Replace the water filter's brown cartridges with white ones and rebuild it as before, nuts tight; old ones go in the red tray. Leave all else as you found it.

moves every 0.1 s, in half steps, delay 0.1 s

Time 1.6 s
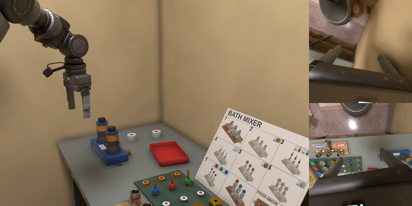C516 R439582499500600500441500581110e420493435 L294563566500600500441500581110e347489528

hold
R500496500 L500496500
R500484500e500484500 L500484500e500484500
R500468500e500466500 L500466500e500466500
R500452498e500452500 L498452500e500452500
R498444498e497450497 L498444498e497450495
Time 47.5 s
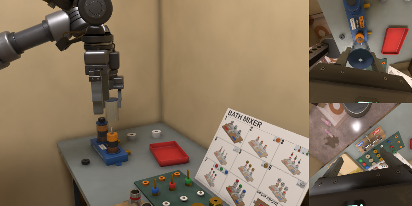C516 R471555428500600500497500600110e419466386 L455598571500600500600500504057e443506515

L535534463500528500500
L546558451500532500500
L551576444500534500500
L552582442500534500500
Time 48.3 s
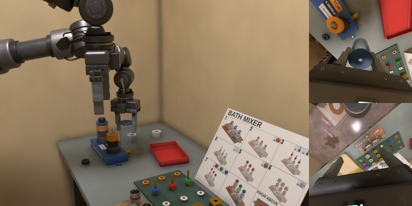C516 R471556428500600500497500600110e419466385 L472621553500600500594500465057e449524503

L514554483500518500500
L511566488500518500500
L506572493500518498500
L502568498500518498500
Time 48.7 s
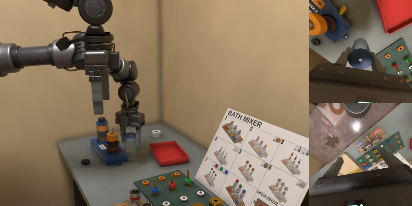C516 R471555428500600500497500600110e419466385 L476633549499600500588501453057e450533502

L500550500500514500500
L500532500
hold
L498504500
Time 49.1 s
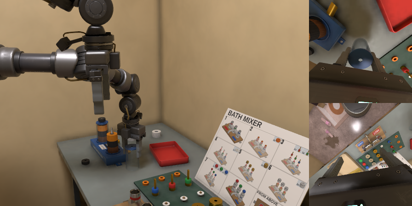C516 R471556428500600500497500600110e419466385 L477644549500600500583500444057e450542503

hold
hold
hold
L500500500500500500514
hold
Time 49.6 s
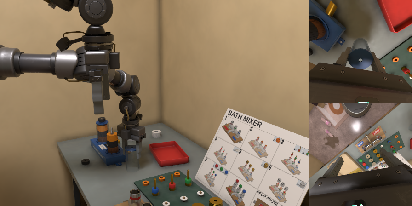C516 R471556428500600500497500600110e419466385 L477644549500600500583500445057e450543503

hold
hold
hold
hold
L498490500
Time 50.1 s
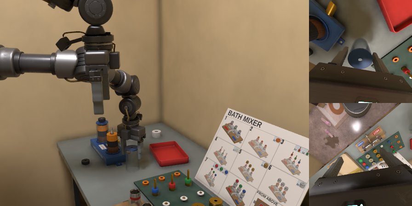C516 R471556428500600500497500600110e419466386 L477645549500600500583500445071e450543503

L498476500
L500450500
L498422502e500436492
Re500500500 L492406507e497426495
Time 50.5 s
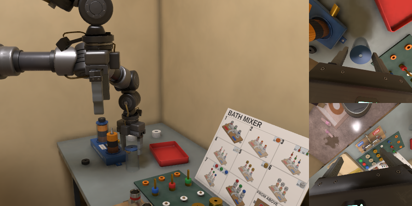C516 R471556428500600500497500600110e419466386 L476638549500600500583500445071e450539502

L484412515
L479434522500502498492
L481454522505504495500
L480474526510508490500
